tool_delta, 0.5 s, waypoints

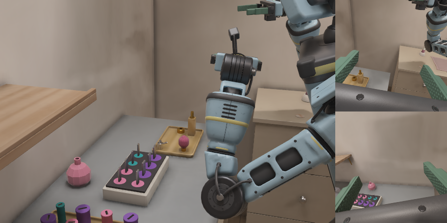R 287 150 1407, -99 7 -9, -9 0 100, 110. L 205 261 1087, 17 12 98, 98 9 -18, 110. Base. Camera 660, 0 37 93, 100 0 0

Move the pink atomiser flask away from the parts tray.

R501499499500500500500 L501501499500500500500 B524458461
